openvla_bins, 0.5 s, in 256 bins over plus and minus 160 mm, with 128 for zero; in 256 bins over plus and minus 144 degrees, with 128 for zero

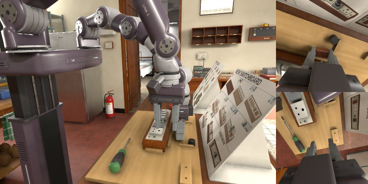R 84 95 519, 2 97 24, 94 6 -34, 39. L 158 159 672, 4 97 24, -12 24 -96, 39. Base. Camera 363, -3 -97 -24

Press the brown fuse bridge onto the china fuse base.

128 128 128 128 128 128 107 128 111 125 128 128 128 1 128 128 128
